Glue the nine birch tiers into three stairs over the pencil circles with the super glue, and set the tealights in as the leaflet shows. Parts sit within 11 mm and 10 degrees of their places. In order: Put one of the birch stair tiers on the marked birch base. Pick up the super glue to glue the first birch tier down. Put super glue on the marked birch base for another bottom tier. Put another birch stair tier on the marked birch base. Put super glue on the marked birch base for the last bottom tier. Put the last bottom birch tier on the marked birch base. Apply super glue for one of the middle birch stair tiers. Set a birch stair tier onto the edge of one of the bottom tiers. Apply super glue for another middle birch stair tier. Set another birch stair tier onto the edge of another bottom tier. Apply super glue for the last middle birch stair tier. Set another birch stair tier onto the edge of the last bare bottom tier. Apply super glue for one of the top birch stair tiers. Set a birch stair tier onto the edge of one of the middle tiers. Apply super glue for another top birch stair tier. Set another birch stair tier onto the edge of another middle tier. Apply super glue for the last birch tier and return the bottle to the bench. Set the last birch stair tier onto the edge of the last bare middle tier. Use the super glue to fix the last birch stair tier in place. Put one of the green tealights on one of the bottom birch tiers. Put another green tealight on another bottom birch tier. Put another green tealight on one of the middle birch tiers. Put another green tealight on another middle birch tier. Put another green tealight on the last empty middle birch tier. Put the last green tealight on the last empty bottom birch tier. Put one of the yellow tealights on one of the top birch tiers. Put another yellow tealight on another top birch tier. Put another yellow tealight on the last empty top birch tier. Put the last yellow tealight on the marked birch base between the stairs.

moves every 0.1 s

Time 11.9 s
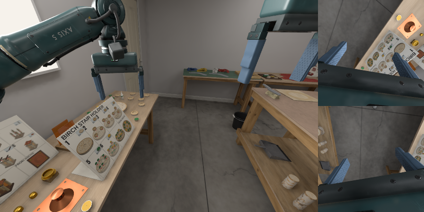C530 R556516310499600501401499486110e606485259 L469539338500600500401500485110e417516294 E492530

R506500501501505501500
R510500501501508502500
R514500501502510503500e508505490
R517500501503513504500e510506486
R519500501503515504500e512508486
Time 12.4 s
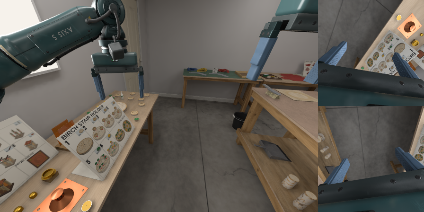C530 R562515311494600505400494504110e610487255 L469539338500600500401500485110e417516294 E492530

R521502501503517505500e514511486
R524504501503519506500e515514484
R526505501502521508500e516517483
R526507501502523509500e517520484
R526510502501524510500e518523485
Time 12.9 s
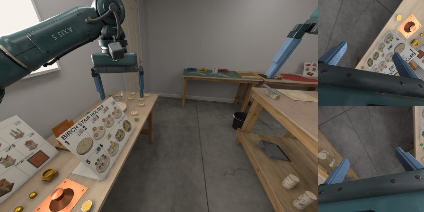C530 R574518311485598512408481536110e618495247 L469539338500600500401500485110e417516294 E492530

R525513502501524511500e518526486
R523515503500524512500e518529487
R520518504498524514500e517531490
R516521505497523515500
R511523507496523515500
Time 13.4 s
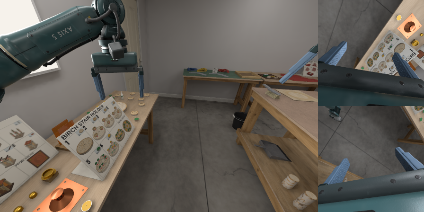C530 R586527314466592521443463573110e628511242 L469539338500600500401500485110e417516294 E492530

R505524509495521515500e513535502
R499525511493520515500e511535507
R492525514492518515500e509536513
R485524515491516514500e506533518
R478522516491515513500e504532522
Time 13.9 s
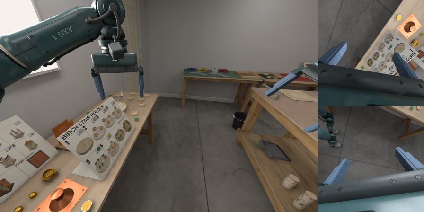C530 R582540320450584522481464592110e633529246 L469539338500600500401500485110e417516294 E492530

R473521516490512511500e502527525
R469523516490509508500e498523529
R467524515489507506500e496519531
R464524513489506503500e494514532 Le499499499
R462521512490505501500e492507533 Le499499499
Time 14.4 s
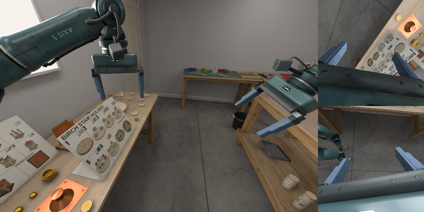C530 R566552328443581515498481598110e632541261 L469540338500600500401500485110e417516294 E492530

R459519510491505498500e490503536
R459518507491504496500e488498535 Le501499500
R463516505493504495500e487493531 Le500501500
R466514503494504493500e486489528
R469513502495504492500e485485527
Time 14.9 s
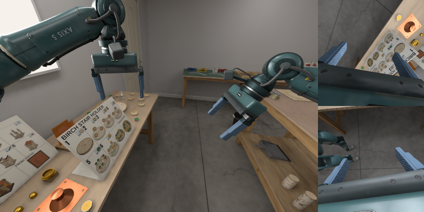C530 R545561331452587506505495600110e625540279 L469539338500600500401500485110e417516294 E492530

R473513501497504491500e485484524
R477512501498505490500e485481521
R481511500499506490500e485477517
R486510500500506489500e485477515
R490509501501506489500e486477512
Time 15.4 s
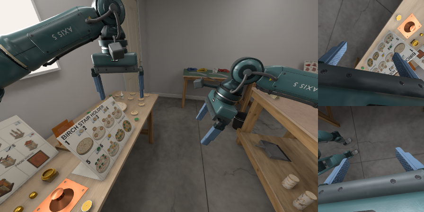C530 R535566331470595508514496599110e617529289 L469539338500600500401500485110e417515294 E492530

R493508502502506490500e487477509
R497507502503506491500e487477506
R499506502503506491500e488479505
R501505503503506492500e488481504
R503504503503506492500e490482502
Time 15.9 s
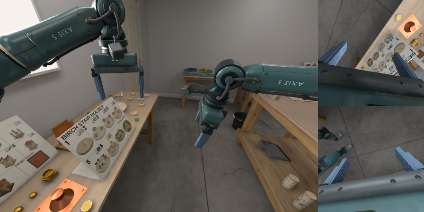C530 R534570332485598515523489597110e610517293 L469539338500600500401500485110e417515294 E492530

R504503503503506493500e491484501
R504502503503505495500e492486500
R504501503502503496500e495489499
R503500502502502497500e496492499
R502500501501502497500
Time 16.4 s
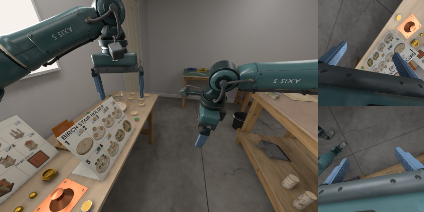C530 R536571334496598520530482594110e607511293 L469539338500600500401500485110e417515294 E492530

hold
hold
hold
B501501500
B503506500
R500500501 B507514500
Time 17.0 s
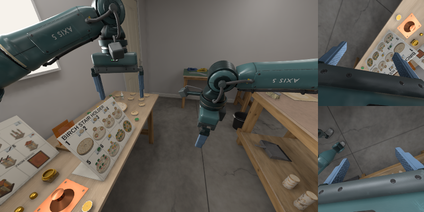C529 R536571334497598520530482594110e606510293 L469539338500600500401500485110e418515294 E492530

B512522500
B515528501
B516530501
B516530500
B515527500
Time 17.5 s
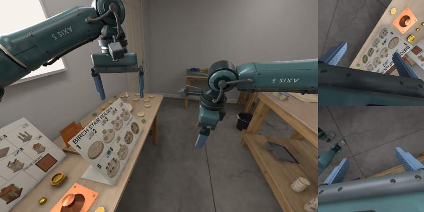C530 R536571334497598520530482594110e608510292 L469539338500600500401500485110e419515293 E492530

B511521500
B506512500
hold
hold
hold
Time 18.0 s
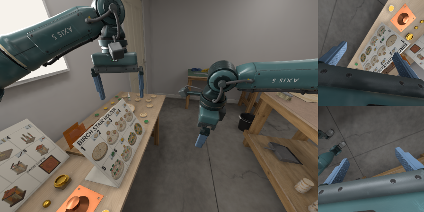C529 R536571334497598520530482594110e605510293 L469539338500600500401500485110e417515294 E492530

hold
hold
hold
hold
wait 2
E504500
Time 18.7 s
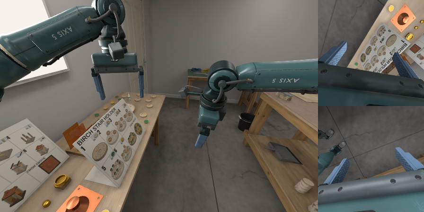C530 R536571334497598520530482594110e606510293 L469539338500600500401500485110e417515294 E492530

E522501
E551502
E586504
E616505
E638506
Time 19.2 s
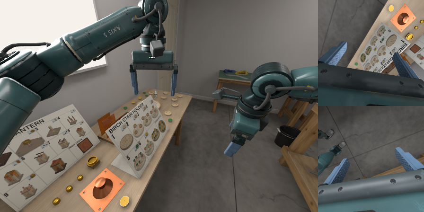C530 R565570320503598520556482581110e620510260 L502539342500600500401500514110e440515315 E509531

E649506
E648506
E634506
E610505
E577503
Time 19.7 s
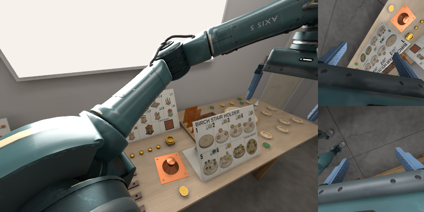C532 R608570259515598514594482528110e613509178 L573538316500600500432500573110e508515335 E548532

hold
hold
hold
hold
hold
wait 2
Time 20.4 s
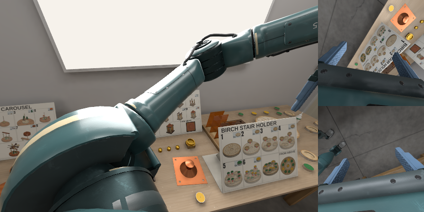C532 R612570237518598510598482508110e600509156 L589538300500600500448500586110e529514331 E560533

L502515508498496496500e489503513
L503532515495491492500e476507526
L498544520488487493500e468517535
L492547519482485496482
L485544516478486501500
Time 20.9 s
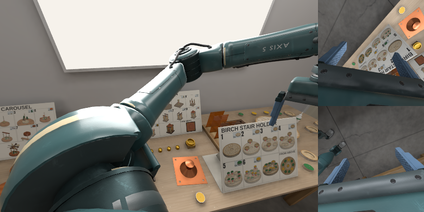C532 R612569237518598510598482508110e600509156 L589554307510599486435517574110e518522343 E560533

L479538513476487504500
L471531516477485502500
L465525522481482497500
L460516527486480492500
L458509529489479488500
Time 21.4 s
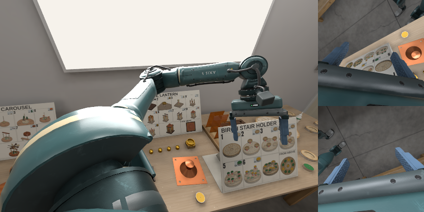C532 R612570237517598510598482508110e600509156 L573570316523587457419542542096e489539357 E560533

L458503531492479485500
L459499532493479484500
L459496533494480484500
L457496534494481486500
L456496534493483489500
